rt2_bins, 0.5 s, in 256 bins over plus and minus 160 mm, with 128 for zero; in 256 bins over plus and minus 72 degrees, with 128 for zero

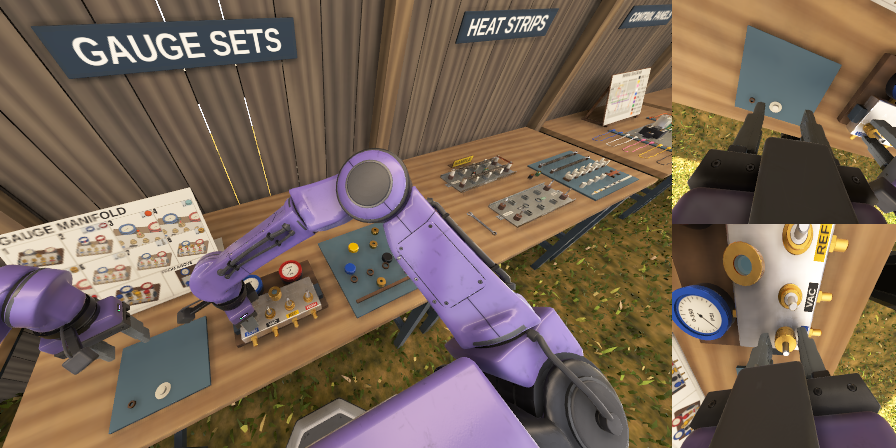R 418 86 64, -1 0 -100, -95 -31 0, 36. L 427 305 143, 0 0 -100, 19 -98 0, 50. Base. Camera 124 -32 644, 64 -28 -72, -40 -92 0

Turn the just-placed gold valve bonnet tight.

0 127 128 128 128 128 199 157 128 128 128 128 128 128 119 128 128 128
